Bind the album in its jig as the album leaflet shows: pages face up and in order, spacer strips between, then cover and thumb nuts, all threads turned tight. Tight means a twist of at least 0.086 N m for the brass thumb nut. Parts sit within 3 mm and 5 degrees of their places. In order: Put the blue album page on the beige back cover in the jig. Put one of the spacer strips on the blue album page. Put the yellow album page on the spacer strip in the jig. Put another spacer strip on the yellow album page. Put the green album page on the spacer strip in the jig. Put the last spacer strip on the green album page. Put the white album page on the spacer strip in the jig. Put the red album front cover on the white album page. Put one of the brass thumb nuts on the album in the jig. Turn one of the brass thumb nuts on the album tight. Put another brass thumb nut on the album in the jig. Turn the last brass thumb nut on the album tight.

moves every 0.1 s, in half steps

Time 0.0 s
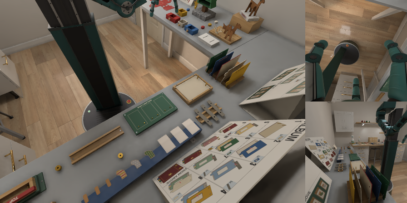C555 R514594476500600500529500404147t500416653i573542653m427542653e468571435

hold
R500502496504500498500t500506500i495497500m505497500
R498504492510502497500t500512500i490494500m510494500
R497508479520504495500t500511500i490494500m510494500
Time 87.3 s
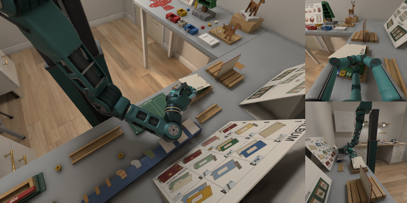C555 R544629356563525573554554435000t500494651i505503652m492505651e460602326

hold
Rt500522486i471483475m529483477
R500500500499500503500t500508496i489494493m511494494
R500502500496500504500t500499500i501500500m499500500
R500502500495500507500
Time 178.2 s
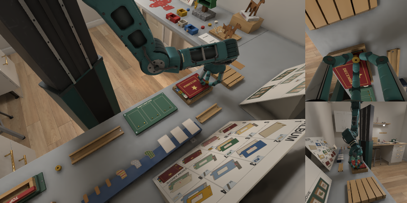C555 R569635374500600500479500402020t500482652i516509652m484509652e501571342

Rt500505500i496498500m504497500
Rt500501500i496498500m504497500
Rt500503498i496498498m504498498
Rt500509495i489494493m511493493
Rt500516492i482490488m518490488
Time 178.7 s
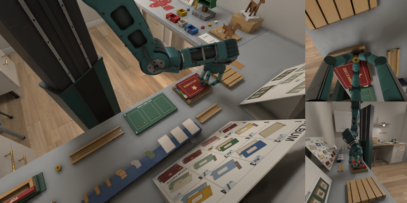C555 R569635374500600500479500402015t500484652i514508652m487508652e501571342

R500500500500526500500t500516491i481489487m520489487
R500500500500570500500t500516492i482489489
R499500498500600500500
R500498500499606498500t500515492
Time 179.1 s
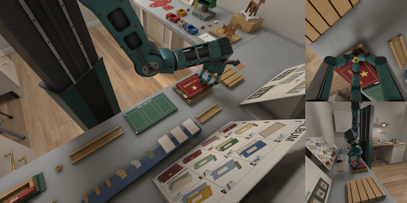C555 R569635374499600500442500419013t500485652i512507651m487507652e495574342

R501498502499592498500m518489488
R504498503501554497500
R503500501
R502500499500504500500
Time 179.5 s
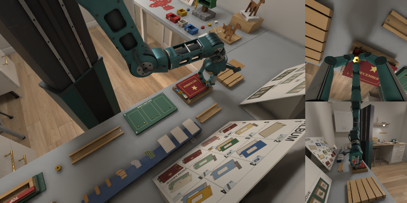C555 R569635375500600500414500450013t500486651i514508652m488507651e491575343

hold
Rt500514493i480488488m518490489
Rt500509496i487492493m512493494
Rt500502499i497498499m503498499
Rt500499500i501500500m499500500
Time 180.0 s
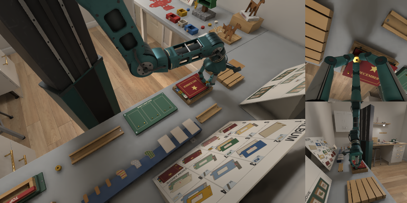C555 R569635375500600500413500450015t500485652i515508653m487508652e492575343

Rt500499500i501501500
Rt500498500i502501500m499500499
Rt500498500i502501500m499501499
Rt500497499i503502499m498501499
Ri502501500
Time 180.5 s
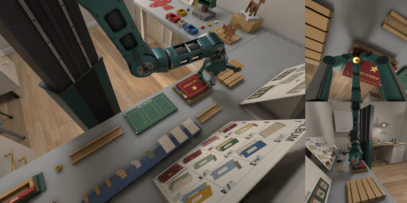C555 R569635374500600500413500450020t500482652i517510652m484509652e492575343

hold
Rt500498501m498501501
Ri501500500
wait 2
R497486499t500498500i502501500m498501500
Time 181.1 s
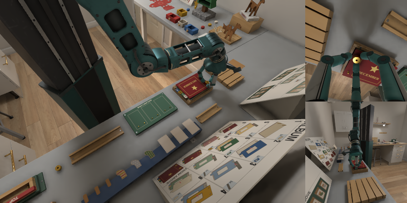C555 R569635374500600500413500450025t500479652i519511652m482510652e492575343

R496472497
R483464484502502504500t500498500
R466464468507506510500
R442474442512512516500
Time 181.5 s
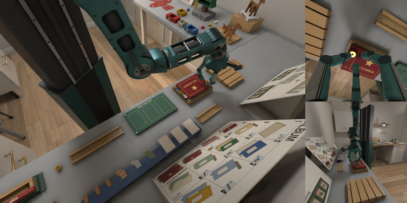C555 R566628371498600502412499452029t500477652i520512652m480511652e489576341

R423486422516516519500
R411494410516518519500
R410496408514518520500
R411500410510520520500
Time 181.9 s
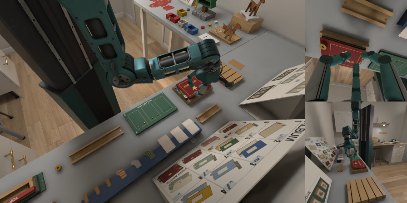C555 R548626354486598515408493462029t500477652i520512652m480511652e475579335

R413504414508524521500
R409508415507528519500
R406510417507530519500
R401508422507534519500
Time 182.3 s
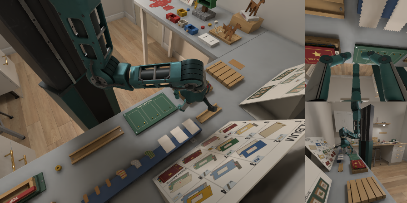C555 R529627337478594525404482480029t500477652i520512652m480511652e461579335

R400508424507538519500
R399508423504544518500
R401510422502548517500
R398512425499550516500
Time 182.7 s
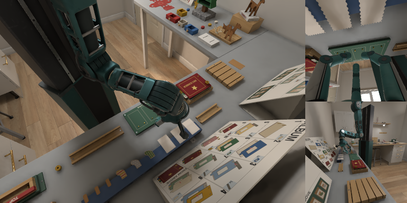C555 R508628322477590537404472509029t500477652i520512652m480511652e454578344

R396512429495552516500
R392512435493552517500
R388510439492554515500
R388510439489556514500
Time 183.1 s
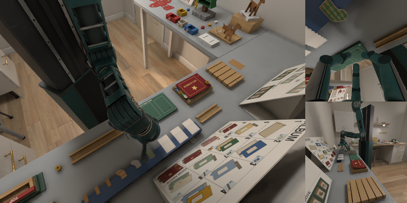C555 R486630308484589542418464544029t500477652i520512652m480511652e459577354

R389510441487556513500
R389510441484554512500
R387510442483554511500
R383510448481552512500
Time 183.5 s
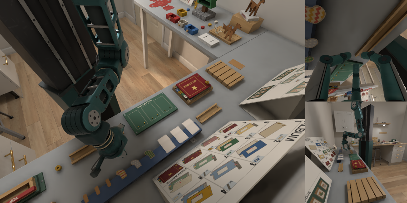C555 R464632297494592538445466576029t500477652i520512652m480511652e470577353

R379508455479548512500
R376508461479548512500
R375508464477546512500
R378508464473544509500
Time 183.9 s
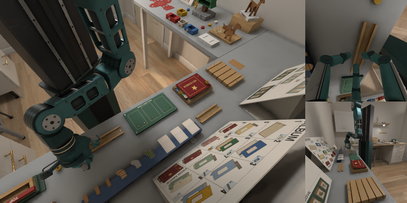C555 R439634288500597525477476594029t500477652i520512652m480511652e473578344

R379506462472542507500
R390502463471538505500
R405500466473532504500
R433498477480522505500
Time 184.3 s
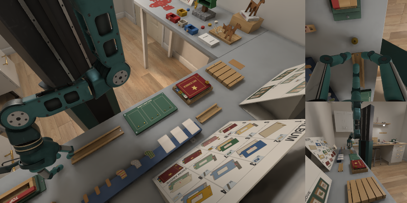C555 R417634280502600506504494600029t500477652i520512652m480511652e469579336

R457498485488514504500
R479500495
R493500499498502501500
hold
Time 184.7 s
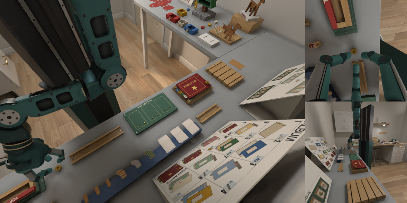C555 R411634279501600500511500599029t500477652i520512652m480511652e466579334

hold
R501504497498508501500
R500510496498516501500
R501518493501522502500
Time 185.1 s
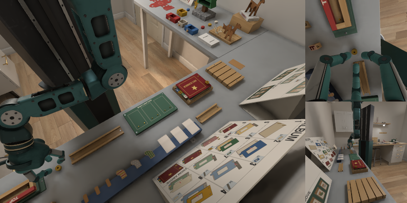C555 R411635278500600499516501599029t500477652i520512652m480511652e467579335

R501522493501526502500
R501528493500524500500
R502532495500520500500
R501532497500512500500
